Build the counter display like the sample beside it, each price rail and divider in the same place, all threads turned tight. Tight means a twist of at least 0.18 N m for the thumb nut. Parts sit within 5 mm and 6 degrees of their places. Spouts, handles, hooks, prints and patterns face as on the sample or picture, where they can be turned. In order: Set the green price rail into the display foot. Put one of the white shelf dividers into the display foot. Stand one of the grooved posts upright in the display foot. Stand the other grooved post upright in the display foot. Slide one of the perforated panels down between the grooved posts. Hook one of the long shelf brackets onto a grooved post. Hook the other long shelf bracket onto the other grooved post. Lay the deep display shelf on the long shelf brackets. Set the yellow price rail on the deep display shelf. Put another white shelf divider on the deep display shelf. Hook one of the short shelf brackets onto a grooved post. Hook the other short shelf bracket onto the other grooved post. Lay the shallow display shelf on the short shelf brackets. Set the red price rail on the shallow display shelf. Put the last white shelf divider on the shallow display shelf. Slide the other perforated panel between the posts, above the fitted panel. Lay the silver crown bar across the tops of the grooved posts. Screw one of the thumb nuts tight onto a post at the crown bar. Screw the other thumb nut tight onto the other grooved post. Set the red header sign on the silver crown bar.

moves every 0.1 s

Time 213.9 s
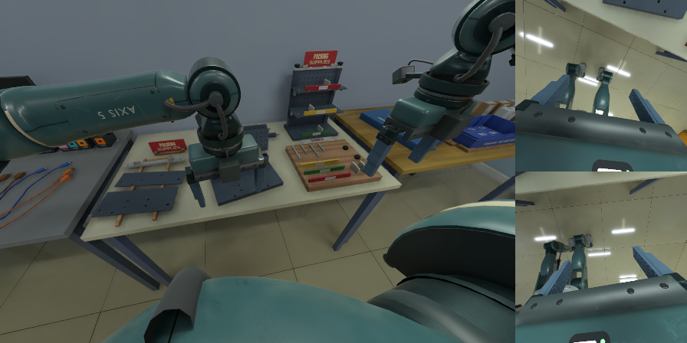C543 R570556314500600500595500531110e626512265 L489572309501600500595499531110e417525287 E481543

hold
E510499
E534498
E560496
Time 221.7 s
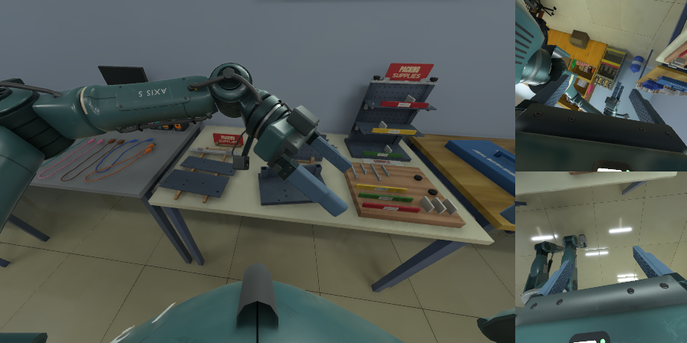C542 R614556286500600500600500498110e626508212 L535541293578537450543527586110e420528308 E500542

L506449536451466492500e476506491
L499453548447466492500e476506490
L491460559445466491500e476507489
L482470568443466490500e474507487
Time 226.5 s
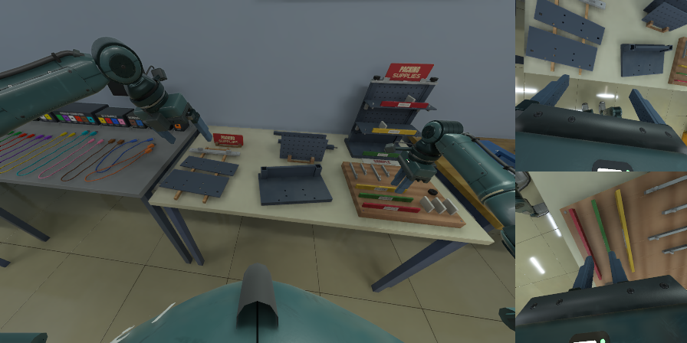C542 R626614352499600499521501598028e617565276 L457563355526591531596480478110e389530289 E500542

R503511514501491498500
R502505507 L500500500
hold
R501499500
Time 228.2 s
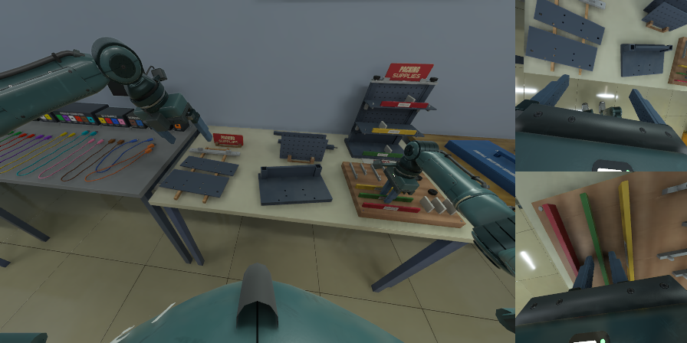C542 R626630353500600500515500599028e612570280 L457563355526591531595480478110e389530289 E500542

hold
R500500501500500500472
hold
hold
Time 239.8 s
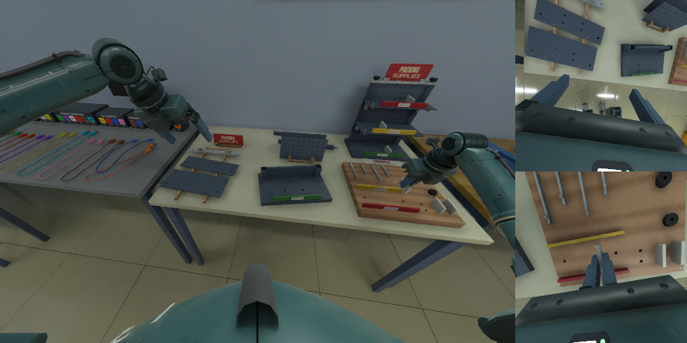C542 R633613355503596526599500489006e619573267 L457564355526591531595480478110e389531289 E500542

R448490516500498501500
R447493514500497500500
R447497512500497500500
R446499511500497501500
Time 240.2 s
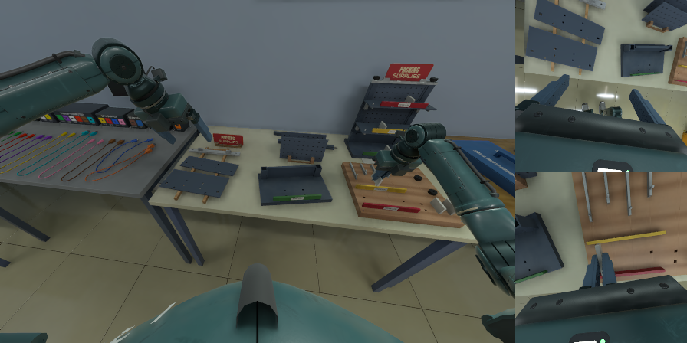C542 R610610362502596526600500493006e612576274 L457564355526591531595480478110e389531289 E500542

R446502509500497501500
R446504507500497500500
R446506506500497500500
R446508505500497501500
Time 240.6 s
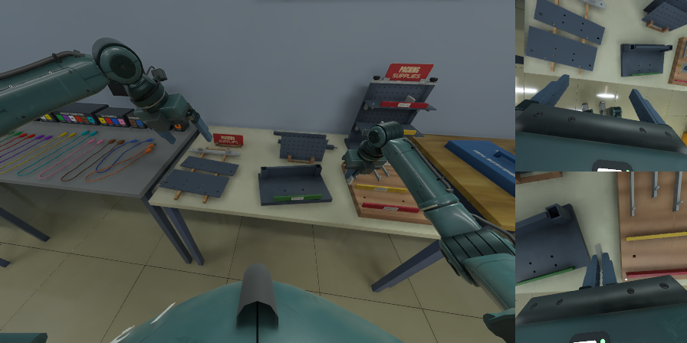C542 R586612365500597526600500498006e603581280 L457564355526591531595480478110e389531289 E500542

R446510503500497501500
R446512502500497500500
R447514501500497500500
R452516500500497500500
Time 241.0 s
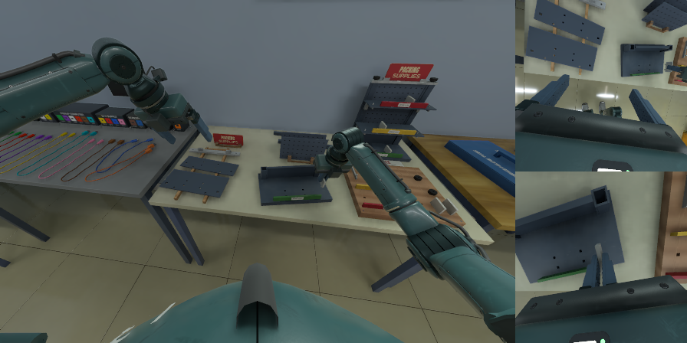C542 R563618367499597526600500502006e592585285 L457564355526591531595480478110e389531289 E500542

R459516499500497500500
R471515498
R483512499500499500500
R493507500500499500500
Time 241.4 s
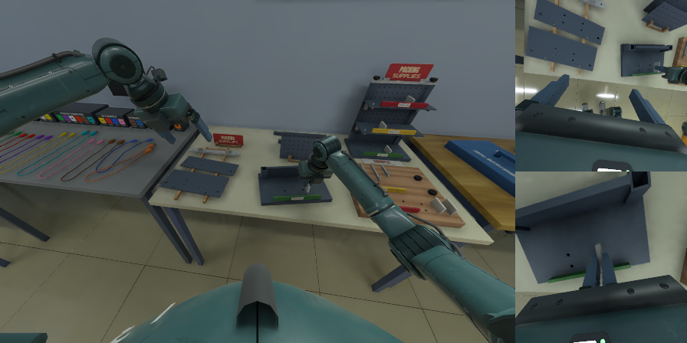C542 R552624367499597526600500505006e585588286 L457564355526591531595480478110e389531289 E500542

hold
hold
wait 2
R500504500
R499509500
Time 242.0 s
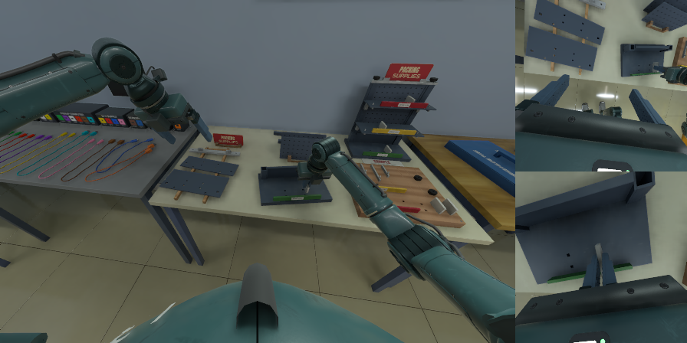C542 R552625366499597526600500505006e585588286 L457564355526591531595480478110e389531289 E500542

R499512500
R500511500
R500510499
R500510500
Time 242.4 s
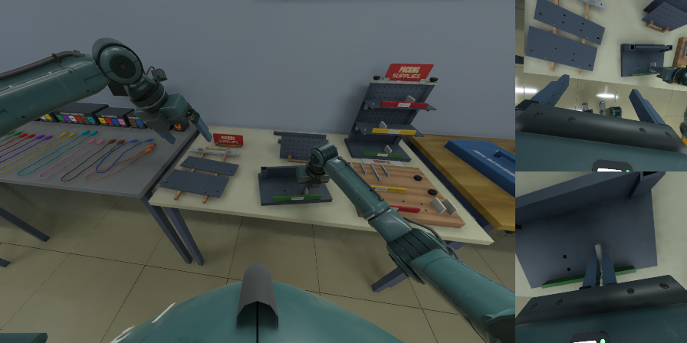C542 R551629366499596526600500505006e584590285 L457564355526591531595480478110e389531289 E500542

R500512500
R500516500
R500518499
R500523499
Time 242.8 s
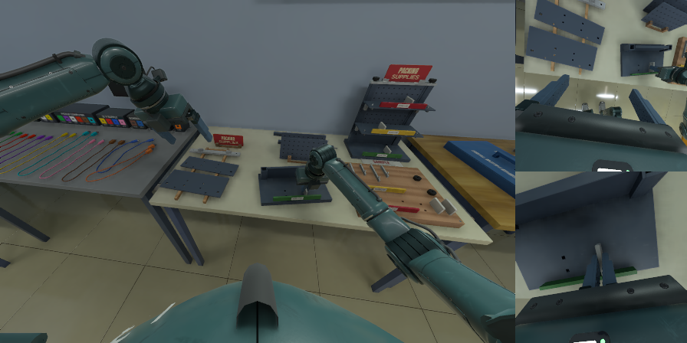C542 R552631367499597526600499506006e584590286 L457564356526591531595480478110e389531290 E500542

R500524499
R500523499
R500518499
R500512499
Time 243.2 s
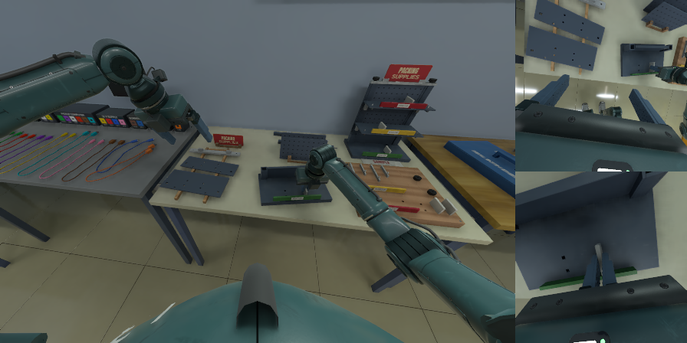C542 R552631367499597526600500506006e584590286 L457564356526591531595480478110e389531290 E500542

R500507499
R500502499
R500501499
hold
hold
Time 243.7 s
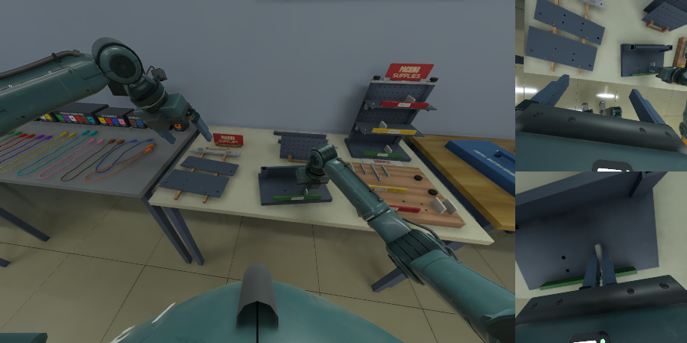C542 R551630366499596526600500505006e584590285 L457563355526591531595480478110e389530289 E500542

hold
R500501499499500500515
hold
hold
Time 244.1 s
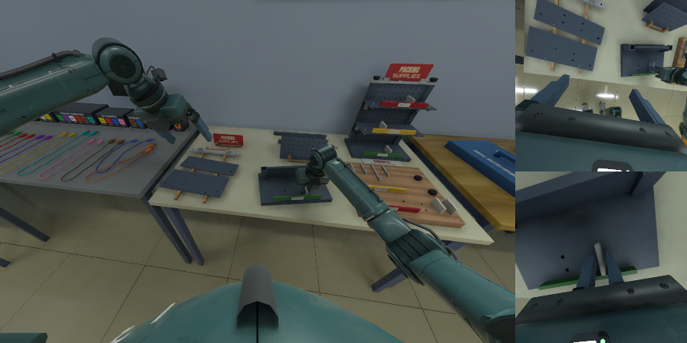C542 R551631366499597525600500506021e584590285 L457564355526591531595480478110e389530289 E500542

hold
hold
R500500501
hold
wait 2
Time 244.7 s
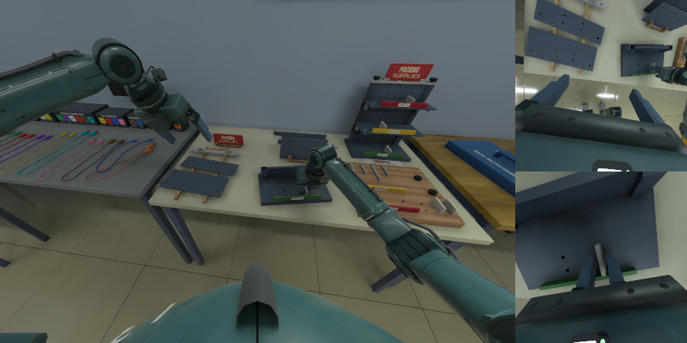C542 R551631366499597525600500506021e584590285 L457564355526591531595480478110e389531289 E500542

R500492498 L496501493
R500483495500499500533 L490502484499501499500
R501473493e510493502 L483503474499501498500
R504468492500497500500 L478503466499501498500
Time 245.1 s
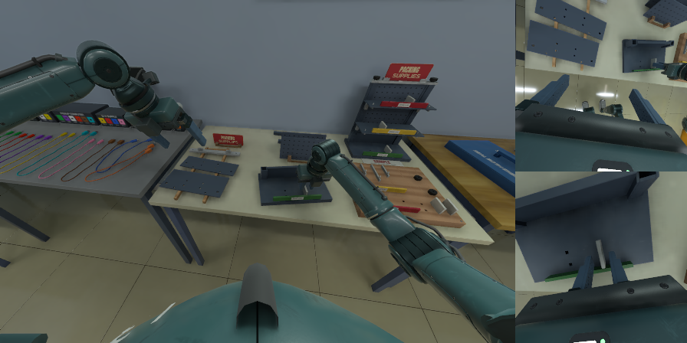C542 R552624365499597526600500506032e586588285 L453564349527591530595479477110e384532283 E500542

R512464493501491501500 L475504460498501498500
R521463495502485503500 L473505457497500497500
R531466498502481504500 L473505456497500497500
R538471502503479504500 L473505457498501498500
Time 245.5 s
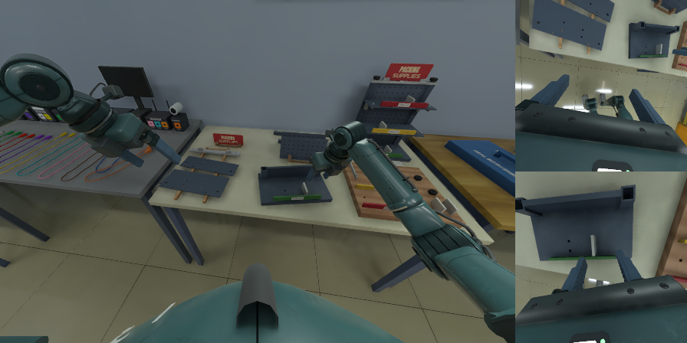C542 R560608363490596527597503526054e596583284 L441566331531591527594475477110e372535265 E500542

R541474504504479504500 L475504460498501498500
R542475504504480503500 L479503465498501498500
R542475503504482503500 L484503475498501499500
R542475503505483503500 L489502484498500499500
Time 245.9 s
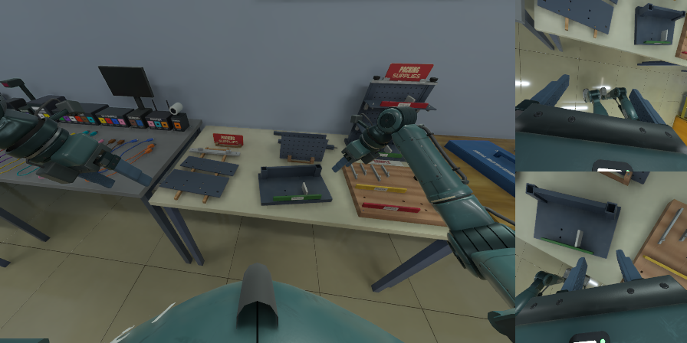C542 R579597364476593528584506553054e607576281 L432568317534591525593472476110e367537246 E500542

R542475504506482503500 L495501492
R541475504506482503500
R538477503506483503500
R532481503506485502500
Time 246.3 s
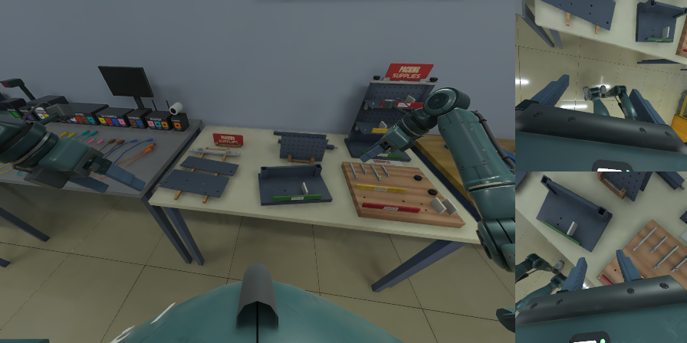C542 R596586365464589528567504574054e612568280 L430568315534591524593471477110e367537244 E500542

R524486502505489501500
R515491501504493501500
R507495501
hold
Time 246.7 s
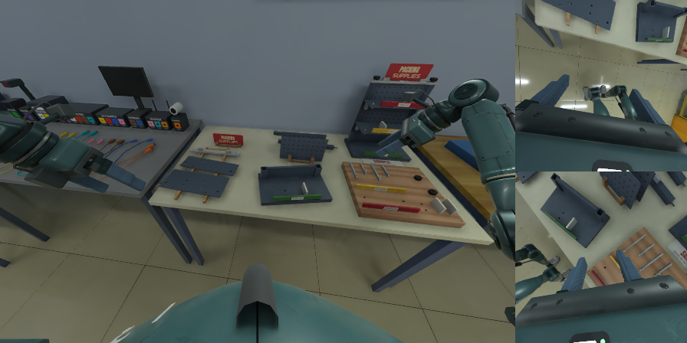C542 R604581365459587529558500581054e614564281 L430568315534591524593471477110e367537244 E500542

R500500500
hold
R500501500
R500506500e500505501 L500505500e500505499
R500514500e500513501 L500514500e500513499
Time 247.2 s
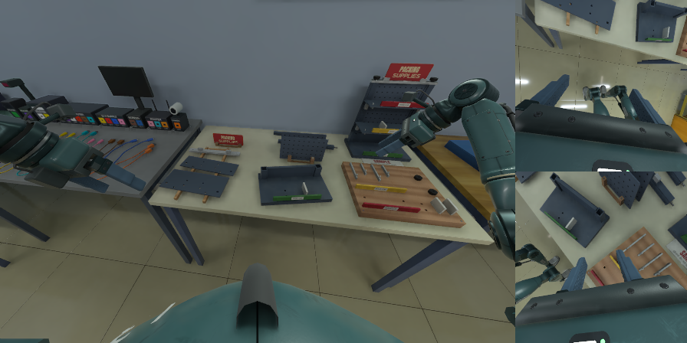C542 R604582365460587529558500581054e614564281 L430568315534591524593471477110e367537244 E500542

R500521500e500519500 L500521500e500519499
R500524500e500521500 L500523500e500521499
R500523500e500521500 L500523500e500520499
R500518500e500518501 L500519500e500519500
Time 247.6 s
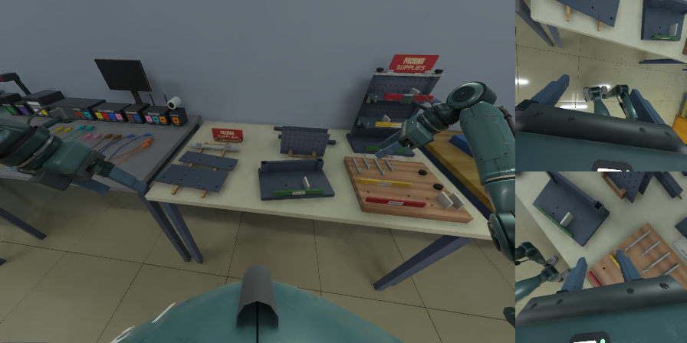C542 R604583365460587529558500581054e614564281 L430570315534591524593471477110e367537243 E500542

R500510500e500513502 L500510500e500516501
hold
hold
hold
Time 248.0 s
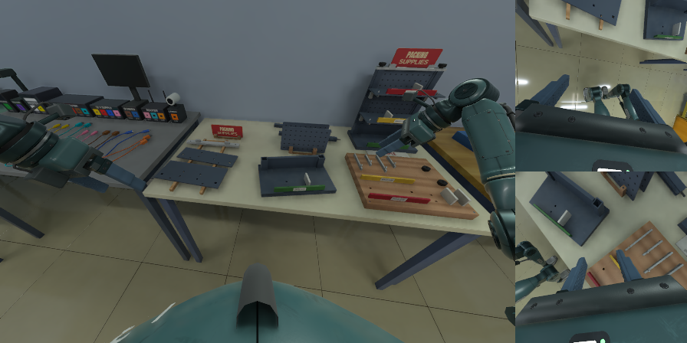C542 R604582365460587529558500581054e614564281 L430568315534591524593471477110e367537244 E500542

hold
hold
R500500500 B502498502
B509494508
B518488516
